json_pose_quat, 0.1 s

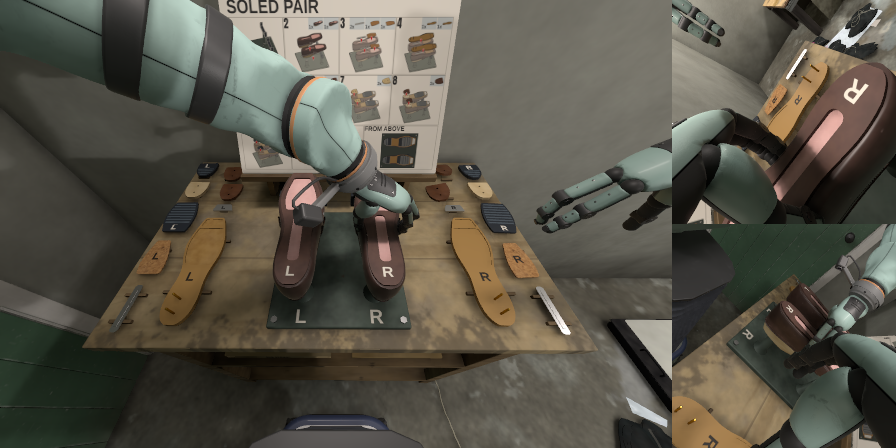R 410 -306 212, 0 0 -100, 1 100 0, 81, tips 12 -11 103, 17 89 104, 3 90 105. L 464 -72 138, 15 0 -99, 4 100 0, 49, tips 12 -8 105, 16 -68 105, 4 -71 105. Base. Head 0 33. Camera 237 -2 417, 64 0 -77, 0 -100 0
{"right": {"position": [0.410, -0.306, 0.212], "rotation": [0.001, -0.004, -1.000, 0.000], "gripper": 0.081, "thumb": [0.012, -0.011, 0.103], "index": [0.017, 0.089, 0.104], "middle": [0.003, 0.090, 0.105]}, "left": {"position": [0.464, -0.072, 0.138], "rotation": [0.076, 0.020, 0.997, 0.000], "gripper": 0.049, "thumb": [0.012, -0.008, 0.105], "index": [0.016, -0.068, 0.105], "middle": [0.004, -0.071, 0.105]}, "base": [0.000, 0.000, 0.000], "head": [0.002, 0.569]}

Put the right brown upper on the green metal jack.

{"right": {"thumb": [0.012, -0.011, 0.104]}, "left": {"position": [0.464, -0.072, 0.137], "gripper": 0.048, "thumb": [0.012, -0.007, 0.105], "index": [0.016, -0.069, 0.105], "middle": [0.004, -0.072, 0.105]}, "head": [-0.001, 0.566]}
